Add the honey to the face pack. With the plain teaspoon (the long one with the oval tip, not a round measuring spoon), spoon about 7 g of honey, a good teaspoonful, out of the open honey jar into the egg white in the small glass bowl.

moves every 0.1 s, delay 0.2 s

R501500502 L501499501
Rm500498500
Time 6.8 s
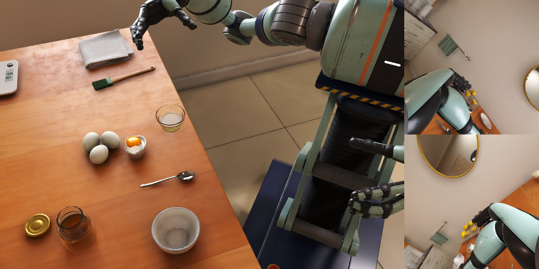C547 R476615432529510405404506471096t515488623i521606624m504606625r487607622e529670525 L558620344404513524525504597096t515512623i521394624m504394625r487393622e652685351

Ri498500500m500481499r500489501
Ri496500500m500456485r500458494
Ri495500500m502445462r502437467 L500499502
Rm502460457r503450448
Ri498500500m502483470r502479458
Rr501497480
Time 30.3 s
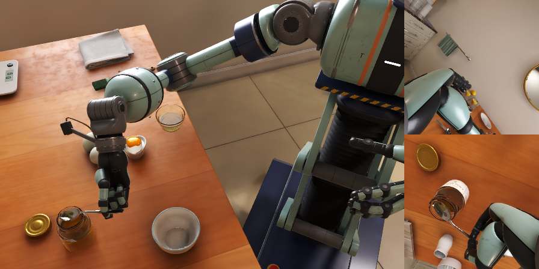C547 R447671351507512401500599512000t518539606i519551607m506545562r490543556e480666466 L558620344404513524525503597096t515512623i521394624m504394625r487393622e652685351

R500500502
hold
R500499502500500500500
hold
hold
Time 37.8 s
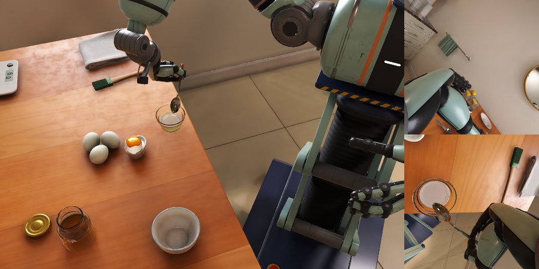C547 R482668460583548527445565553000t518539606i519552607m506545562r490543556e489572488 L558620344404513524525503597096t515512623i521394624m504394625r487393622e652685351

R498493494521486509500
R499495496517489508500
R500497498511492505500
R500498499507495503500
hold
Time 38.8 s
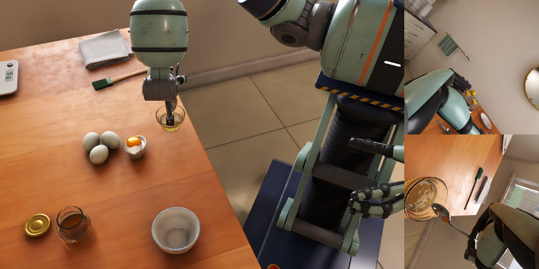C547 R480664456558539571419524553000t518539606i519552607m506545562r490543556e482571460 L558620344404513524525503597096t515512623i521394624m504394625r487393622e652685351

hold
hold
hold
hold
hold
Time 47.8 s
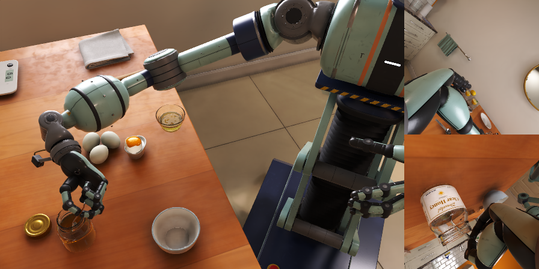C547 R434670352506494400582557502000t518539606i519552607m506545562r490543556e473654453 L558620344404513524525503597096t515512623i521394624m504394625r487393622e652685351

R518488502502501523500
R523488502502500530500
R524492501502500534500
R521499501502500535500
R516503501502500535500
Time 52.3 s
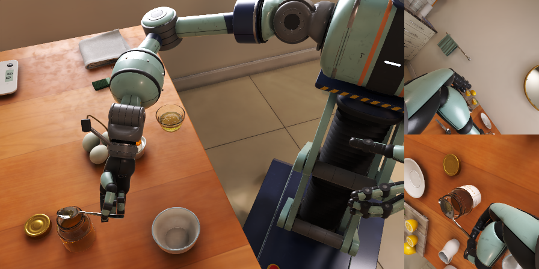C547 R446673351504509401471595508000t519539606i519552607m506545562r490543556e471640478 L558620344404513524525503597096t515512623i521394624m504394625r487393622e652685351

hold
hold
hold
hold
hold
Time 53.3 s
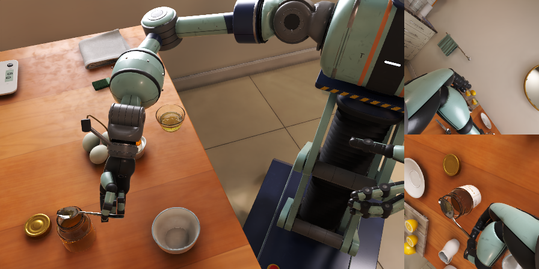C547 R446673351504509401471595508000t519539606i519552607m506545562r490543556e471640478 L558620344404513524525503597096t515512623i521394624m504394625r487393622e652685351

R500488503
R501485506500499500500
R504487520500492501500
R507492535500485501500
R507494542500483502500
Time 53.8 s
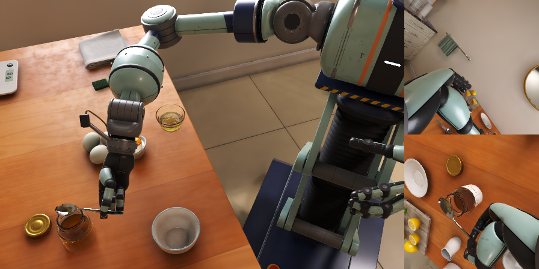C547 R446669352505509401471595508000t519539606i519552607m506545562r490543556e471638479 L558620344404513524525503597096t515512623i521394624m504394625r487393622e652685351

R508495539500483502500
R509497535500483501500
R509497536500483501500e505485510
R510496541499482501500e506490511
R512494545499481502500e507492512
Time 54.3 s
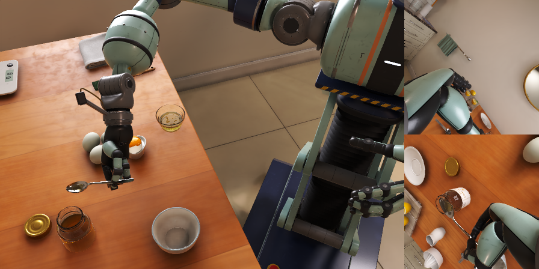C547 R451667369531511406468595500000t519539606i519552608m506545562r490543556e473614490 L558620344404513524525504597096t515512623i521394624m504394625r487393622e652685351

R514495548499480502500t500507496i502493496
R515495550500479502500
R515496551500479501500
R516497551500480501500
R517498551500482501500i496494495
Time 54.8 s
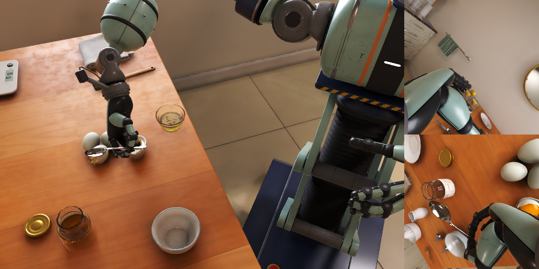C547 R457664393559511420467594489000t519539606i524551607m506545562r490543556e480603500 L558620344404513524525503597096t515512623i521394624m504394625r487393622e652685350

R519499551500484502500
R520500551501485502500
R520500550501486501500e509496510
R520501550501487501500
R520502550500488501500
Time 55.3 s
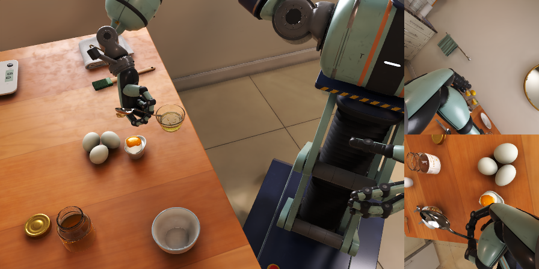C547 R467663420580513441470593480000t518539606i524550607m506545562r490543556e488596509 L558620344404513525525503597096t515512623i521394624m504394625r487393622e652685350

R521503549500488501500t503507496i497493495
R520506547501489500500
R519513544501490500500
R517519539500492501500t502507497i501495497
R514521531500494501500
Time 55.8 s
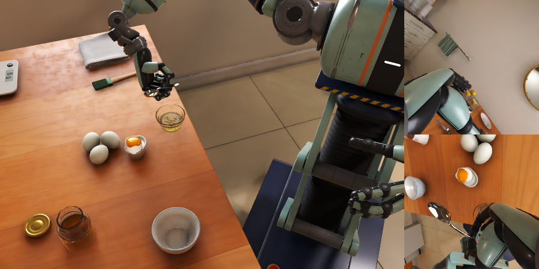C547 R478665446590514459474593474000t519539606i519551607m506545562r490543556e497591517 L558620344404513525525503597096t515512623i521394624m504394625r487393622e652685351

R511517523500496500500
R507512515500497500500
R504506509
hold
hold
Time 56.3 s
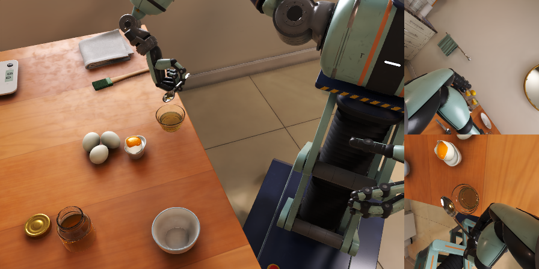C547 R485674461593514468476593472000t520539606i519552607m506545562r490543556e500592519 L558620344404513524525503597096t515512623i521394624m504394625r487393622e652685351

R500500501
hold
hold
hold
hold
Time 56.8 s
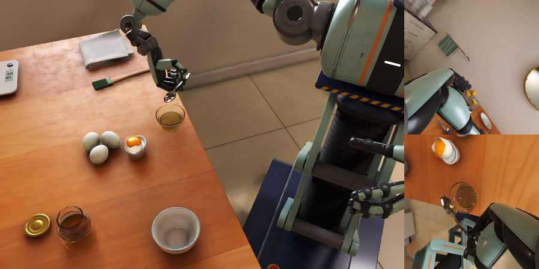C547 R485674462594515468476593472000t520539606i519552607m506545562r490543556e500592519 L558620344404513524525503597096t515512623i521394624m504394625r487393622e652685351

hold
hold
hold
hold
hold
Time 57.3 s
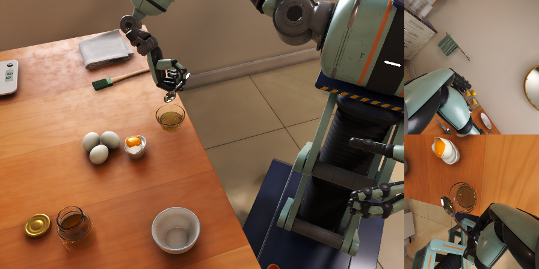C547 R485674462594515468476593472000t520539606i519552607m506545562r490543556e500592519 L558620344404513524525503597096t515512623i521394624m504394625r487393622e652685351

hold
hold
Rt500507496
hold
hold
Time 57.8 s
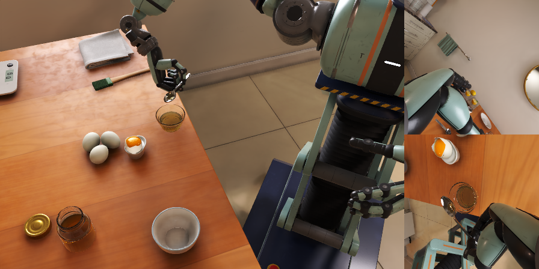C547 R485674462594515468476593472000t520539606i519552607m506545562r490543556e500592519 L558620344404513524525503597096t515512623i521394624m504394625r487393622e652685351

hold
hold
R500499501503499501500
R500498501506498503500
R500496500511497505500
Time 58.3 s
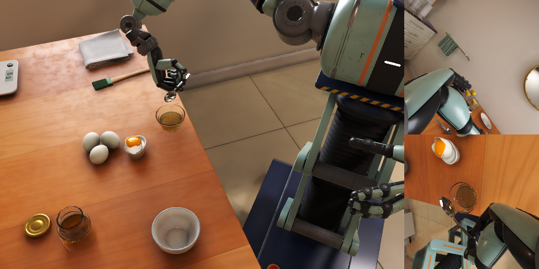C547 R485674462594515468476593472000t519539606i519552607m506545562r490543556e500592519 L558620344404513524525503597096t515512623i521394624m504394625r487393622e652685351

R500494500516496507500
R499493500521494509500
R498492500525493511500
R498491499527492512500e487474467
R498491498527491512500e485476462
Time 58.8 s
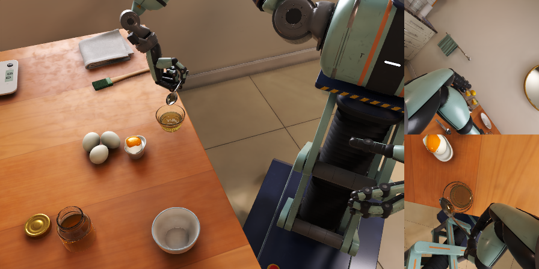C547 R485673462593530480468594493000t519539606i519552607m506545562r490543556e500584515 L558620344404513524525503597096t515512623i521394624m504394625r487393622e652685351

R498492497527489512500e482482460
R498492496526488512500
R497491494525487512500
R497492493525486511500
R497492493525485511500
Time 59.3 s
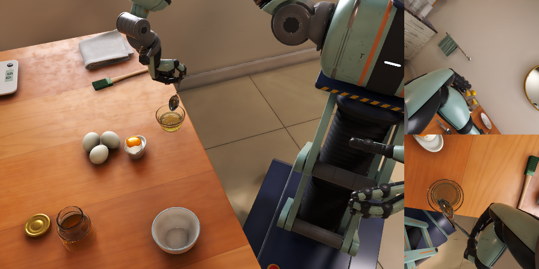C547 R483669461584552517446579529000t519539606i519552607m506545562r490543556e496570498 L558620344404513524525503597096t515512623i521394624m504394625r487393622e652685351

R498493493523484510500e478500446
R498493494520486509500
R499495495516489507500t500506497i502493496
R499496498511492505500
R499498500507495502500
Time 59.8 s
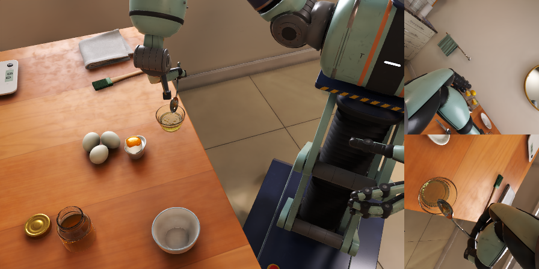C547 R480665458563549560423550540000t519539606i519552607m506545562r490543556e488567475 L558620344404513524525503597096t515512623i521394624m504394625r487393622e652685351

R500498501503498501500
hold
hold
Ri496494495
hold
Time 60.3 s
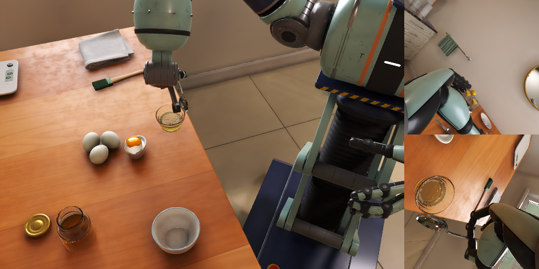C547 R479664457555544571418541539000t518539606i525550607m506545562r490543556e486567467 L558620344404513524525503597096t515512623i521394624m504394625r487393622e652685351

hold
Rt503507497i497493496
hold
hold
Ri501495496
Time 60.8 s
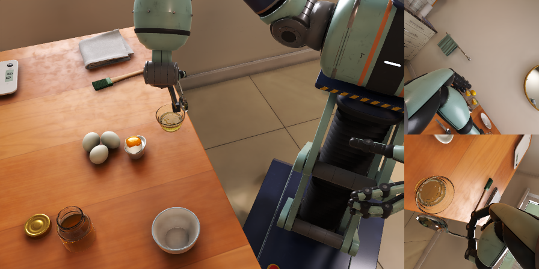C547 R479664457556544571418542539000t518539606i523551607m506545562r490543556e487567467 L558620344404513524525503597096t515512623i521394624m504394625r487393622e652685351

hold
hold
hold
hold
hold
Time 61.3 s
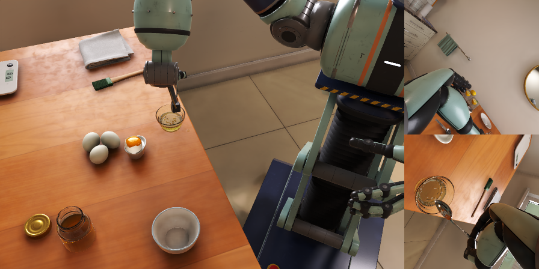C547 R479664457556544571418542539000t519539606i519552607m506545562r490543556e487567467 L558620344404513524525503597096t515512623i521394624m504394625r487393622e652685351

hold
hold
hold
hold
hold
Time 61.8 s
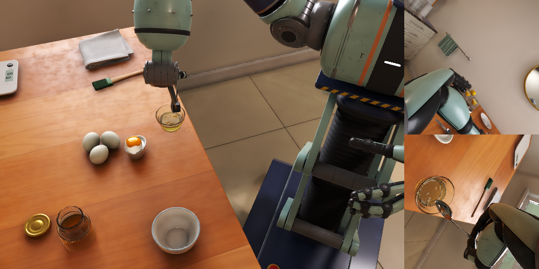C547 R479664457556544571418542539000t519539606i519552607m506545562r490543556e487567467 L558620344404513524525503597096t515512623i521394624m504394625r487393622e652685351

hold
hold
hold
hold
hold
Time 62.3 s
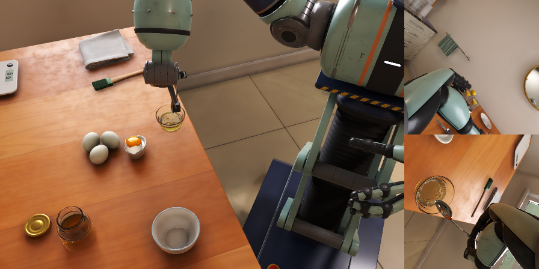C547 R479664457556544571418542539000t519539606i519552607m506545562r490543556e487567467 L558620344404513524525503597096t515512623i521394624m504394625r487393622e652685351

hold
Rt500506496i501493496
hold
hold
hold
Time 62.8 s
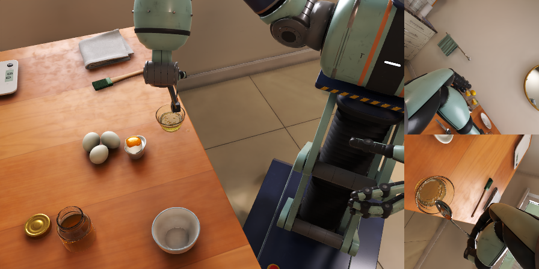C547 R479664457556544571418542539000t519539606i519552607m506545562r490543556e487567467 L558620344404513524525503597096t515512623i521394624m504394625r487393622e652685351

hold
hold
hold
hold
hold
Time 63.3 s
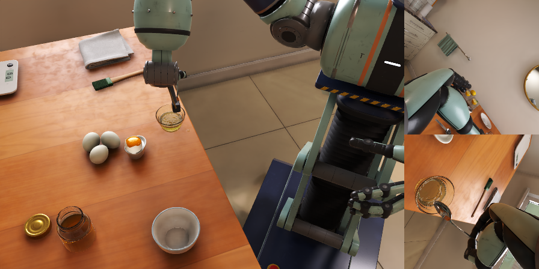C547 R479664457556544571418542539000t519539606i519552607m506545562r490543556e487567467 L558620344404513524525503597096t515512623i521394624m504394625r487393622e652685351

hold
hold
hold
hold
hold
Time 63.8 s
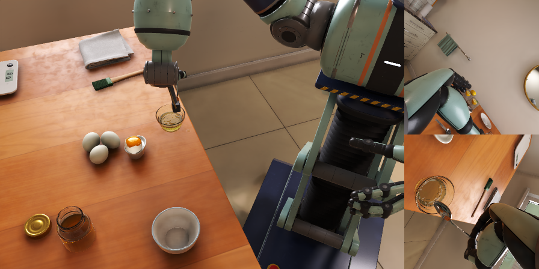C547 R479664457556544571418542539000t519539606i519552607m506545562r490543556e487567467 L558620344404513524525503597096t515512623i521394624m504394625r487393622e652685351

hold
hold
hold
hold
hold
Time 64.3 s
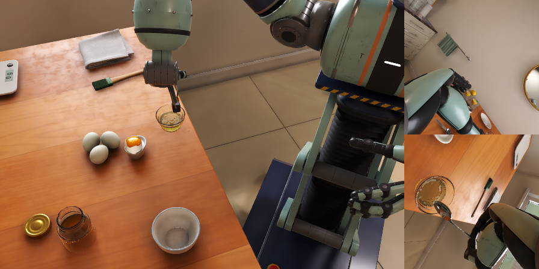C547 R479664457556544571418542539000t519539606i519552607m506545562r490543556e487567467 L558620344404513524525503597096t515512623i521394624m504394625r487393622e652685351

hold
hold
hold
hold
R500499500499502500500
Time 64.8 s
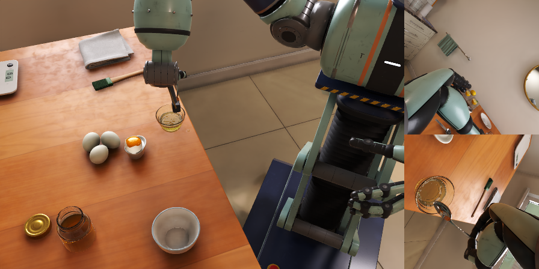C547 R479664457556544571418542539000t519539606i519552607m506545562r490543556e487567467 L558620344404513524525503597096t515512623i521394624m504394625r487393622e652685351

R500498498497505500500
R501496495494510499500
R501495491491515498500
R500494486488521497500
R498494481485524496500
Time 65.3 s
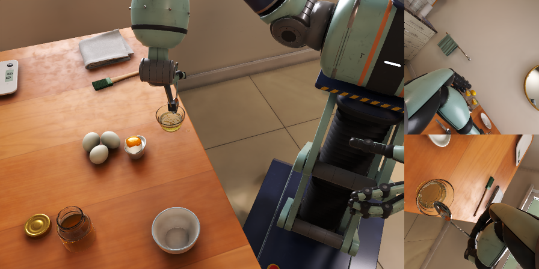C547 R479663455561547564421544543000t519539606i519552607m506545562r490543556e487567469 L558620344404513524525503597096t515512623i521394624m504394625r487393622e652685351

R496493476483525494500
R495492472482524492500e490518510
R494492470482524490500e487522508
R492492469482523489500e485526507
R491492468482522487500e483530506
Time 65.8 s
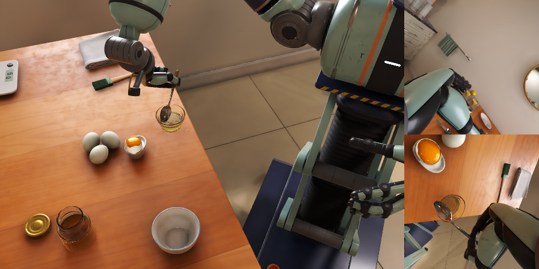C547 R479661442584551519448564556000t519539606i519552607m506545562r490543556e486572481 L558620344404513524525503597096t515512623i521394624m504394625r487393622e652685351

R490491466481522486500e482533504
R488491464481521485500e481537502
R488491463482520484500
R488490462483519483500
R487489462485518483500
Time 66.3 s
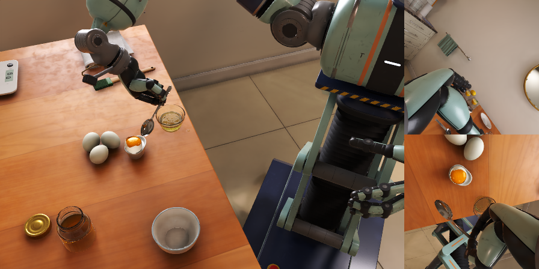C547 R474656421591528468488590543000t519539606i519552607m506545562r490543556e481585488 L558620344404513524525503597096t515512623i521394624m504394625r487393622e652685351

R489490469489515485500e484542491
R493492477493511488500e487534489
R494492481494509490500e489530489
R493492483495509490500e491524488
R492492484496509489500e491518483
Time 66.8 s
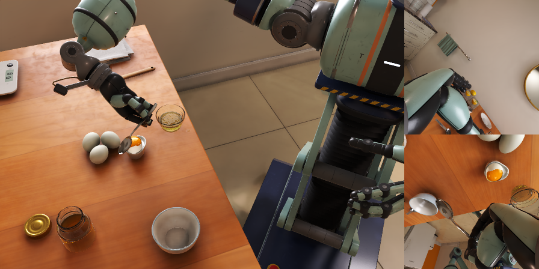C547 R466650400580493441523595519000t519539606i519552607m506545562r490543556e474602487 L558620344404514524525503597096t515512623i521394624m504394625r487393622e652685351

R492492483496509489500e492508479
R492492481496509490500e493493472
R492491478498510490500e493481464
R486491469501513486500e493480454
R480492459505516482500
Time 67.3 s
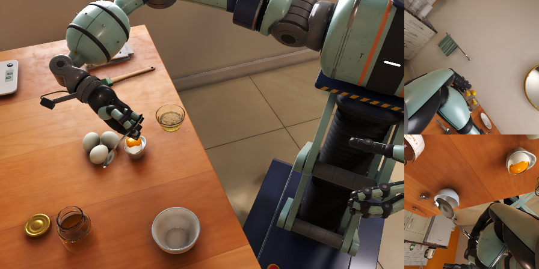C547 R460646388567473431543590507000t519539606i519552607m506545562r490543556e471610482 L558620344404514524525503597096t515512623i521394624m504394625r487393622e652685351

R476494456511516481500
R476495457516516482500
R478497462519516484500
R481499469521516487500
R484500477521514491500
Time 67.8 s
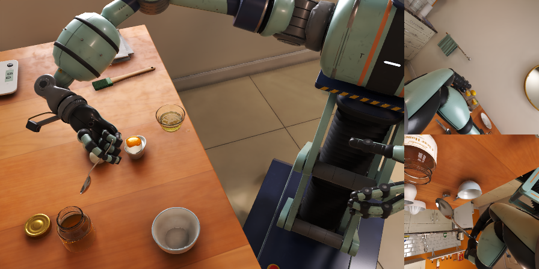C547 R447643365537469412569572503000t519539606i519552607m506545562r490543556e468604462 L557620344404514524525503597096t515512623i521394624m504394625r487393622e652685351

R488501484518511494500t500506498
R492501490513507496500
R496500495508504498500
R499499499
R501498502501501500500
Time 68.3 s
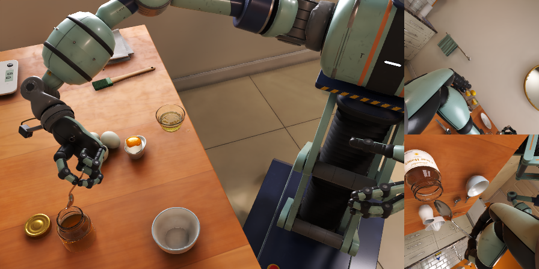C547 R438645352513496401581558508000t518539606i519552607m506545562r490543556e470598450 L558620344404513524525503597096t515512623i521394624m504394625r487393622e652685351

hold
hold
R501499502
hold
hold
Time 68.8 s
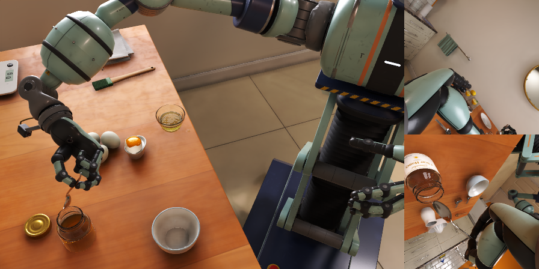C547 R437645352511499401581557509000t518539606i519552607m506545562r490543556e470597449 L558620344404513524525503597096t515512623i521394624m504394625r487393622e652685351

hold
hold
hold
hold
hold
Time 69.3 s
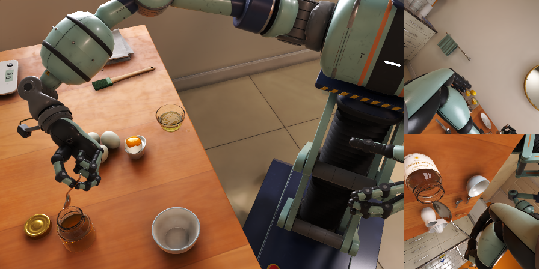C547 R437646352511499401581557509000t518539606i519552607m506545562r490543556e470598449 L558620344404513524525503597096t515512623i521394624m504394625r487393622e652685351

hold
hold
hold
hold
hold
